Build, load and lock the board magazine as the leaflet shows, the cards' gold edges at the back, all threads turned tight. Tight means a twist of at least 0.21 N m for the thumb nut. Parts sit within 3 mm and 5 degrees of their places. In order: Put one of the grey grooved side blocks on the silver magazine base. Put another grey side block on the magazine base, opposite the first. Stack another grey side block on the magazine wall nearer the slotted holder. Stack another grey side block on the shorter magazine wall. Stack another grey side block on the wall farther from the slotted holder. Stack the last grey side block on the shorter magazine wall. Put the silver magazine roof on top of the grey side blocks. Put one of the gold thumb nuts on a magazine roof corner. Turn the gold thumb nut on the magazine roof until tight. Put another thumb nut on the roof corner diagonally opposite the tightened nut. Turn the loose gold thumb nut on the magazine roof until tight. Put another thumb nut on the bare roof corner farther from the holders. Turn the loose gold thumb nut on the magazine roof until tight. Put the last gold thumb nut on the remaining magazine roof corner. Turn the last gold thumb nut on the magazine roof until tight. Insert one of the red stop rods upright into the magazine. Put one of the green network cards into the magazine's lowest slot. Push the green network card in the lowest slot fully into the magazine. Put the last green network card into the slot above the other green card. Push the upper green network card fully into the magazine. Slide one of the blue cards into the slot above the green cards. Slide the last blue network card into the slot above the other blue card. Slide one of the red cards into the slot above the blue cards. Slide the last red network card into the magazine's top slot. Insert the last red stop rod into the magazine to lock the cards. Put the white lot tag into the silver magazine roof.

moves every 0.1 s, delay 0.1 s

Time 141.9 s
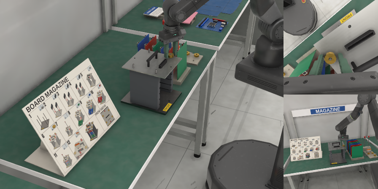C533 R534724669500600500423500437037e602603672

R501500501500444500500
R501499501500445500500
R501499500500445500500
R501499500500444500500
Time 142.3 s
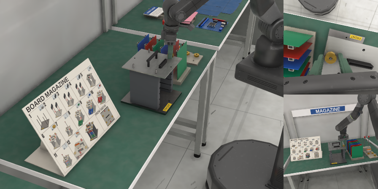C533 R534724669500600500496500400037e602603672

R501500500500444500500
R501499501500444500500
R501499501501444500500
R501499500501444500500
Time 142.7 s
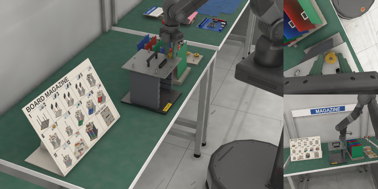C533 R534724669500600500573500432037e602603672

R501500500500444500500
R501499501500444500500
R501499501500444500500
R501499500500444500500
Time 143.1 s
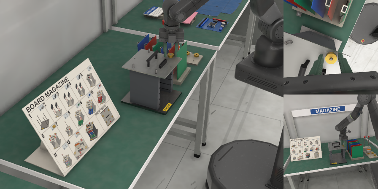C533 R534724669500600501599500511037e602603672

R501500500500448500486
R501500500500468500500
R501499501500494500500
R501499501500524500500
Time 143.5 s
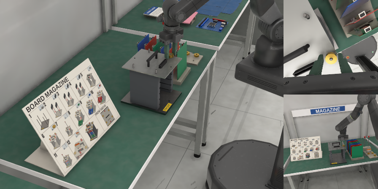C533 R534724669500600501576500565037e602603672

R501499500500547501500
R501499500500556501500
R501499500499558501500
R500499500499559501495
